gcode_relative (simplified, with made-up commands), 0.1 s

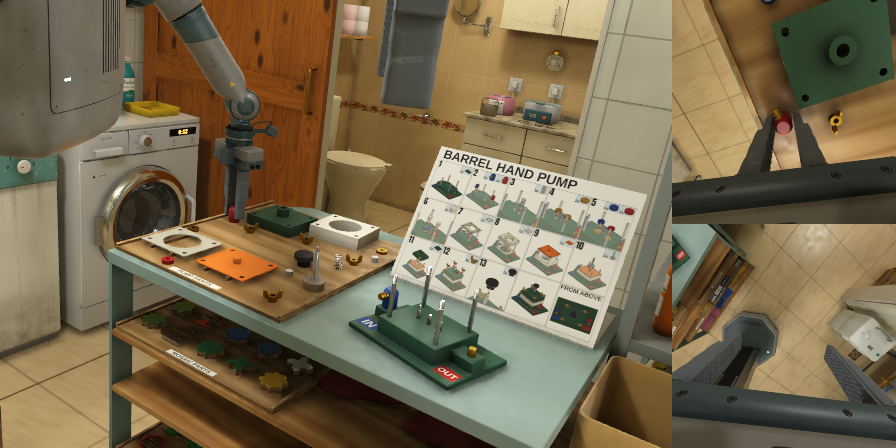R 435 -288 497, 0 0 -100, 0 -100 0, 128. L 153 772 33, 0 0 -100, 74 -68 0, 29. Camera 411 -687 530, -1 95 -32, 99 5 11

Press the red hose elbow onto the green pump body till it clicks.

T2 G91 G1 X0.0 Y0.0 Z0.0 A0.0 B0.0 C0.0 S0.7
